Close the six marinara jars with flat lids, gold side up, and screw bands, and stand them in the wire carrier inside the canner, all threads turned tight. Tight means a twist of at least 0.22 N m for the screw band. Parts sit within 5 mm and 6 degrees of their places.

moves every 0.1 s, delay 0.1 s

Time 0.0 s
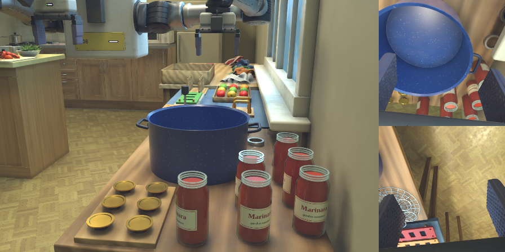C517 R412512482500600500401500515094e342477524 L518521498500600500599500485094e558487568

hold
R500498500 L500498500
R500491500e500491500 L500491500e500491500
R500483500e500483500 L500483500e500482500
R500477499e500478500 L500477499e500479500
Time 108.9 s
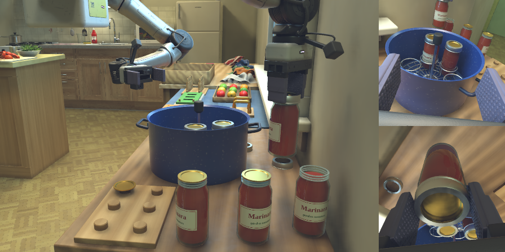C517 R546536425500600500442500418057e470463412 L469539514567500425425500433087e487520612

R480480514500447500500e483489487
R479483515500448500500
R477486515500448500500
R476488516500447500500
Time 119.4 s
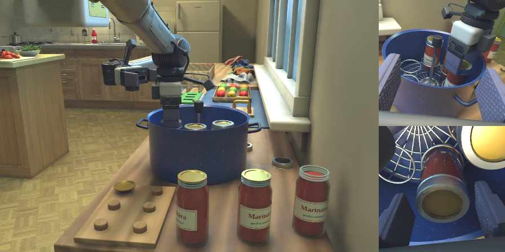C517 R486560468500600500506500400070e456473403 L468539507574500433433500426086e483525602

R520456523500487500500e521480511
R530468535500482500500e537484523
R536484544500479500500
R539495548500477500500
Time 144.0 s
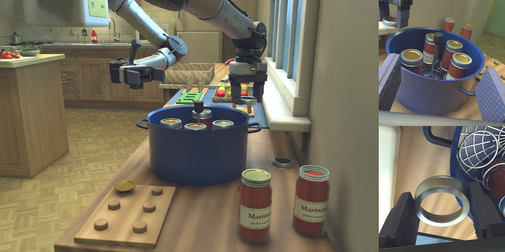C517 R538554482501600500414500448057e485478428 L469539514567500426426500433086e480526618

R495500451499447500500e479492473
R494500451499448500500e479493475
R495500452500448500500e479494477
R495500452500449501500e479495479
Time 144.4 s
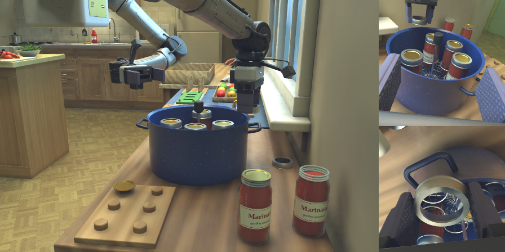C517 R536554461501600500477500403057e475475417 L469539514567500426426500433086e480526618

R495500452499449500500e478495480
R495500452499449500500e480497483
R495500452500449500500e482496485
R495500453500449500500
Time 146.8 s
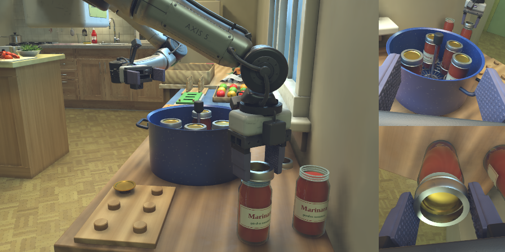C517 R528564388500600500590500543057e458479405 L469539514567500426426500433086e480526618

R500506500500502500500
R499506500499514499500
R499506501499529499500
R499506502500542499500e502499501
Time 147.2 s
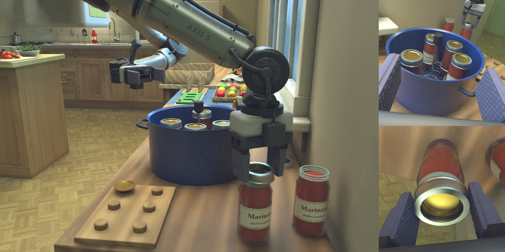C517 R528565387500600499597500523057e458480405 L469539514567500426426500433086e480526618

R498507503501550499500e503499501
R499507503500554499500e502501501
R499507502500555499500e502501501
R499508502499554499500 L500500501
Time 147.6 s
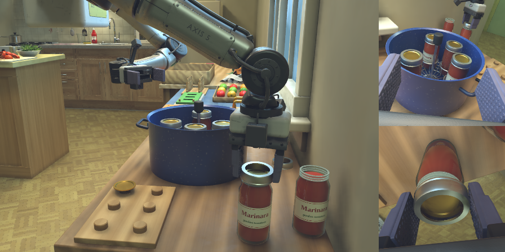C517 R528565388499600500585501448057e459479405 L469539514567500426426500433086e480526618

R499507501499554500500
R499507502499555500500
R499507501498555500500
R498507501498554500500e503499501
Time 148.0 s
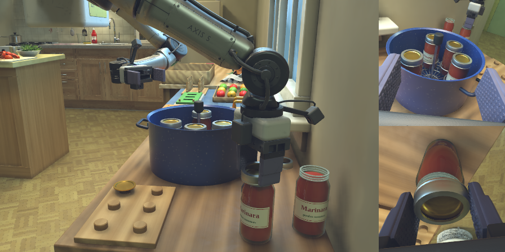C517 R528565388499600501521501402057e459479406 L469539514567500426426500433086e480526618

R498507500499555500500e505497502
R497508500499555501500e503500502
R497508500499555502500e503501503
R496508501499555502500
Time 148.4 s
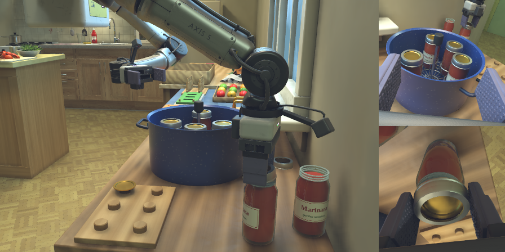C517 R529565388501600501444502417057e460477406 L470539514567500426426500433086e480526618

R496508501499555502500
R495508500499555502500
R495508500500555503500
R495508501500555503500e505500504
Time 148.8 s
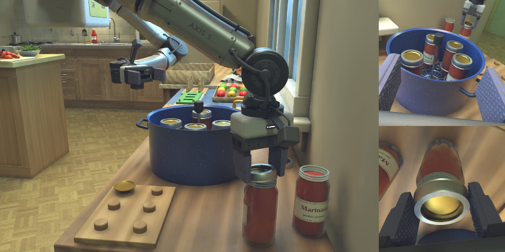C517 R529565388502600500400502494057e460477406 L470539514567500426426500433086e480526618

R495508501500555502500e506499503
R495509501501555502500e504502503
R494509502502555502500e504501503
R494509502502555502500
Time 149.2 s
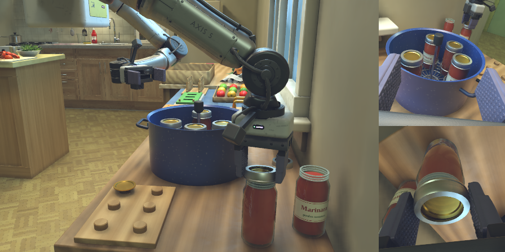C517 R529565388502600500421502561057e461476406 L470539514567500426426500433086e480526618

R495509503502554502500
R494509503502547502500
R494509504502537502500
R495509504502522502500
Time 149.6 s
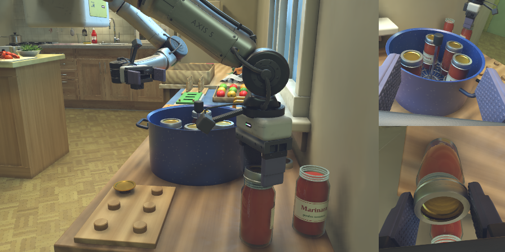C517 R529565387502600499477502597057e462475406 L470539514567500426426500433086e480526618

R495509505
R495509505502502501500
hold
R495508505502499501500
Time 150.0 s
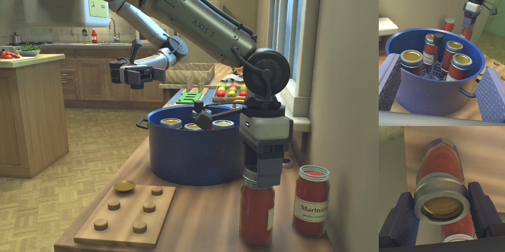C517 R529565387501600498483502599057e462475407 L470539514567500426426500433086e480526618

R495501505502491501500
R495495505502480501500
R498493503502465501500e498496498
R500493500501452501500e498497499
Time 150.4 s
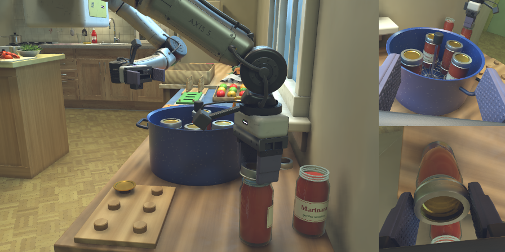C517 R528563388500600501446499584057e460474406 L469539514567500426426500433086e480526618

R501495500500446500500e499498499
R499497500500445500500e498498499
R499497501500445500500
R500497500500444500500
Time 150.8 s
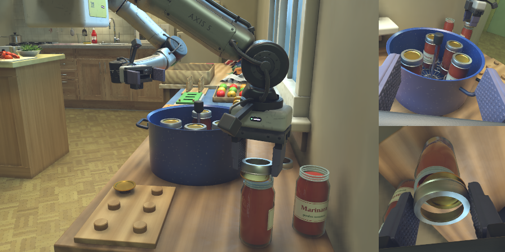C517 R528562389500600501404500527057e460474405 L469539514567500426426500433086e480526618

R501497499500444500500
R500497499500445501500e499500500
R500497500499445500500
R501497500500445500500
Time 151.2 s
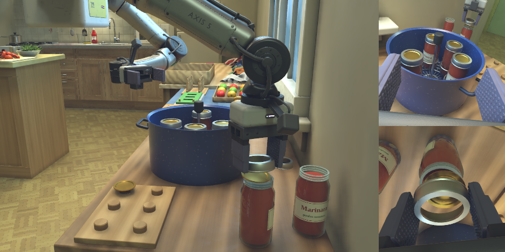C517 R528560388499600500416499446057e459474404 L469539514567500426426500433086e480526618

R500497500500445500500e498498499
R500497500500444500500
R500496500499444500500
R500497500499445500500
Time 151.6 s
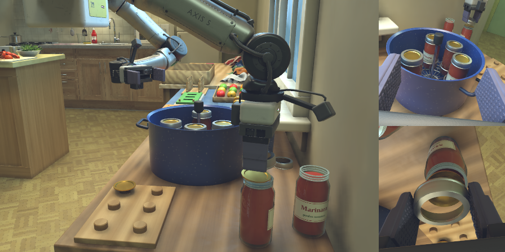C517 R528559388500600499484499401057e457474404 L469539514567500426426500433086e480526618

R500497500500445500500e498497499
R500497500500445500500
R501497500500444500500
R500497500500444500500
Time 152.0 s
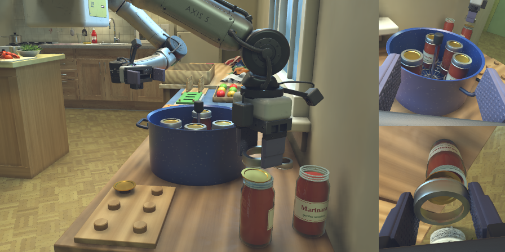C517 R528557388501600499563499422057e456474403 L469539514567500426426500433086e480526618

R500497500500445499500e498499498
R500497499500445499500
R501499499500445500500
R501502500500447500500
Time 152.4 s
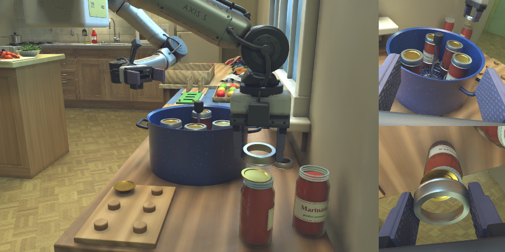C517 R528556388502600500600498494057e455474403 L469539514567500426426500433086e480526618

R501506501500457500500e503504502
R500509500500470500500e504502503
R500506499500485499500
R500502499500495499500
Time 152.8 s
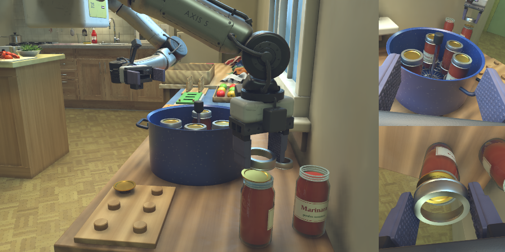C517 R528559388502600501592498540057e456476403 L469539514567500426426500433086e480526618

hold
hold
R489498507
R477497514499500500500
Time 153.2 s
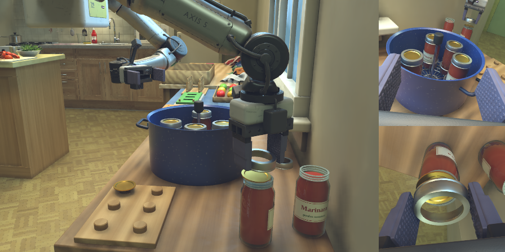C517 R527559389502600501591497541057e454475402 L469539514567500426426500433086e480526618

R469499518498499500500
R468502520498499500500
R472510518498499500500
R477520514498499500500
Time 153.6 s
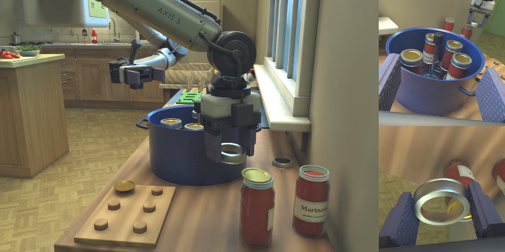C517 R514560397503600498591499542057e442472397 L469539514567500426426500433086e480526618

R482533511497499500500
R486543508497498499500
R491551506497498499500e516517509
R494552503496498499500e520520512
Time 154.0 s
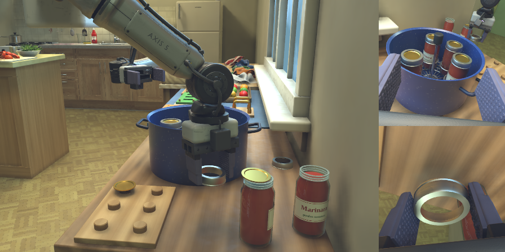C517 R507578401503600493590500544057e445478398 L469539514567500426426500433086e480526618

R498543502e517520512
R498532500e513517510
R499520499
R500512499
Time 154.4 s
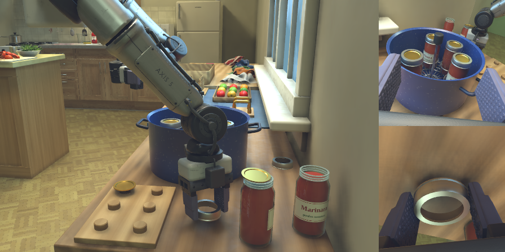C517 R506593401504600491589500545057e451485403 L469539514567500426426500433086e480526618

R501507500
R500504500499500500513
hold
R500500500500500500500
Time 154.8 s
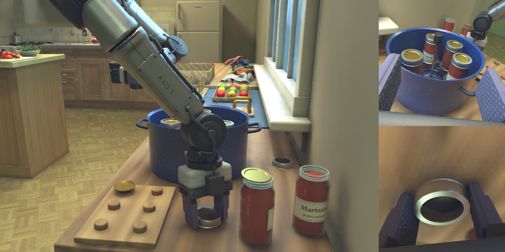C517 R506595401504599490589501545061e452487404 L469539514567500426426500433086e480526618

hold
R501498500
R501485500
R501470499501499500496
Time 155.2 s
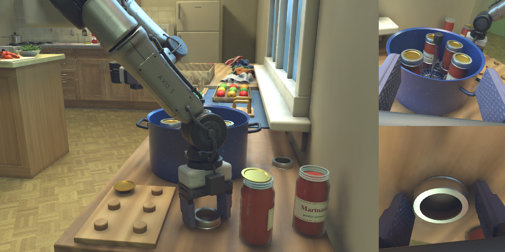C517 R507593402504599491589501546070e451485403 L469539515567500426426500433086e480526618

R503456497502498501500
R505448496503496502500
R509448494503495502500
R513454492503495502500
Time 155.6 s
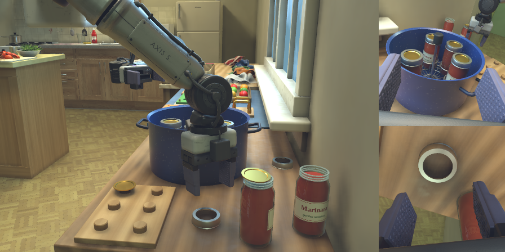C517 R509572400503600494587500550066e443475397 L469539514567500426426500433086e480526618

R518463489503496502500
R521473487503497502500e510492503
R524483484502497502500
R527491482502497501500
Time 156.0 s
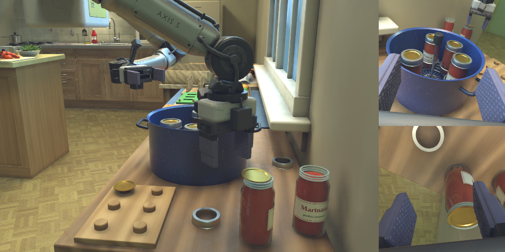C517 R518559394500600498584501555066e447472398 L469539514567500426426500433086e480526618

R527497482
R524499484501499501500
R515500491
hold
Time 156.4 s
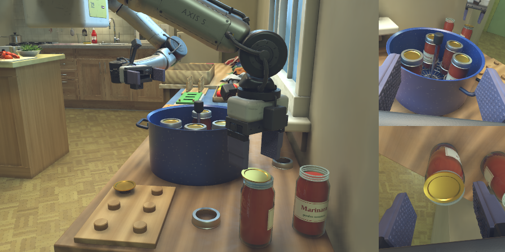C517 R528558387499600501582500557066e457475404 L469539514567500426426500433086e480526618

hold
hold
R499506500499500499500
R499513500
